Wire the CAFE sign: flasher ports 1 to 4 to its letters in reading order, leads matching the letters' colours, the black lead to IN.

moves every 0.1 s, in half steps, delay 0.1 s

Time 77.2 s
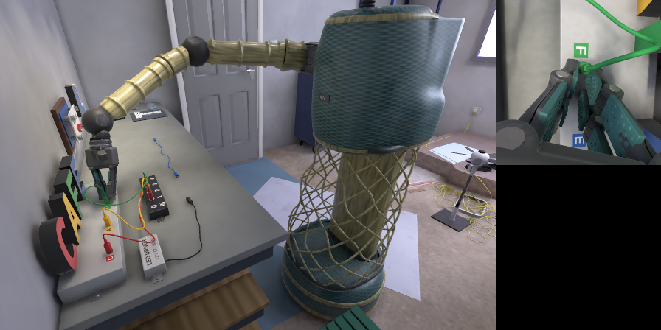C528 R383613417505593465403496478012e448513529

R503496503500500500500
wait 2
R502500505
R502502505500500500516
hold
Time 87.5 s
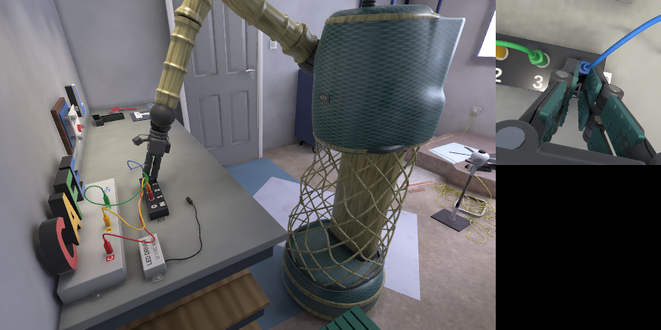C528 R405616457467593485461502592012e474458503

R503498503
R505496504
hold
R506496502
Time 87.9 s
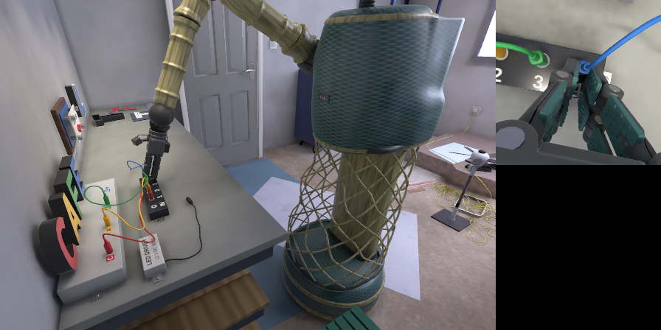C528 R404616457468594485461502592012e473458505

hold
hold
R505500504
R505502504498500499517
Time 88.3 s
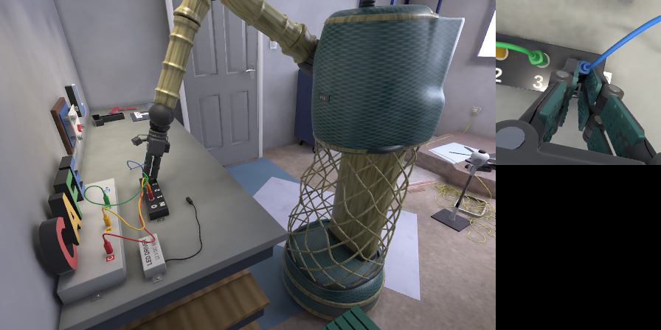C528 R404616457468594485461501592012e473458505

hold
R503502503
hold
R504498502
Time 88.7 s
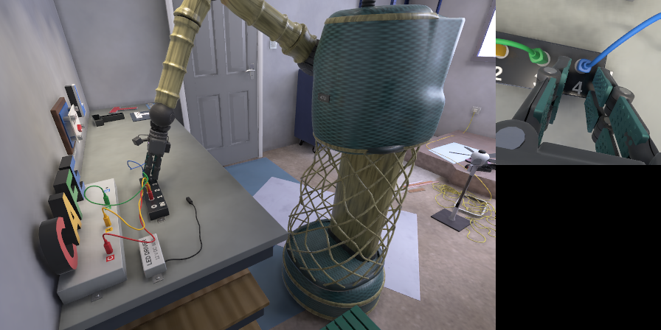C528 R405616457469594485461502592029e473458506

R508478506
R514454513502498501500e507472534
R513436530509494495500e495468578
R505436548515490489511e481482611
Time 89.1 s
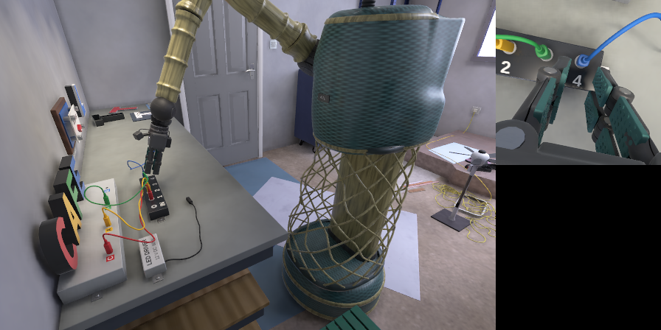C528 R407609458469594486460501592029e474454509

R488454562525484482500
R472476571536476476500
R467490573540474473500
R467494573540474472500
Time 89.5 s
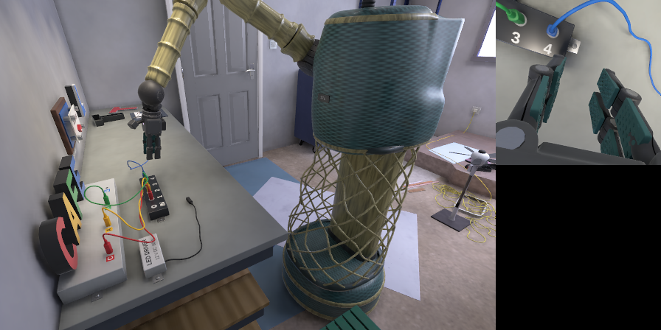C528 R403600474486599507445487582040e467456535

R468496575540474473500e467554501
R466498579540474473500e471552486
R466502579540474473500e475552467
R466504575542474474500e478554454
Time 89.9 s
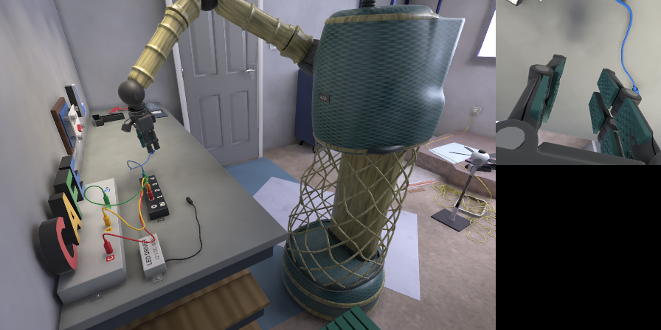C528 R395599490502594534426478564040e462466535

R467506571542474474500e480558446
R467510573542474474500e481562444
R466514575542474474500e481568444
R466518575542474474500e482572445
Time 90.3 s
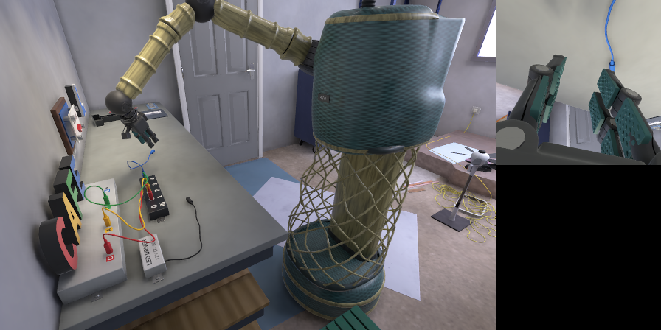C528 R389600504509581558413478544040e459474528

R467522571542472474500e484576445
R466524570542472474500e486580446
R466528568541474476500e487584449
R470536565541474476500e491586450
